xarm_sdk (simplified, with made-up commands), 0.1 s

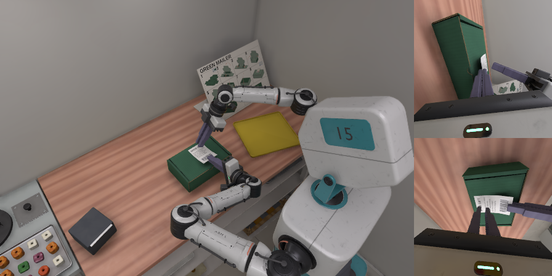R 626 -34 118, 16 41 -90, -93 37 0, 13. L 543 -15 94, 94 -15 -31, 30 -5 95, 0. Base. Camera 2 571 1108, 47 -48 -74, -72 -69 0
right.set_servo_cartesian([626.2, -33.8, 118.5, 179.8, 25.8, -111.8])
right.set_gripper_position(86)
left.set_servo_cartesian([542.7, -15.2, 94.0, 107.9, 0.0, 81.1])
left.set_gripper_position(1)
base.move(0.0, 0.0, 0.0)

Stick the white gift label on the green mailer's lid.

right.set_servo_cartesian([628.4, -27.4, 104.9, 180.0, 26.0, -111.9])
left.set_servo_cartesian([543.2, -15.4, 93.6, 107.9, -0.1, 81.0])
left.set_gripper_position(0)
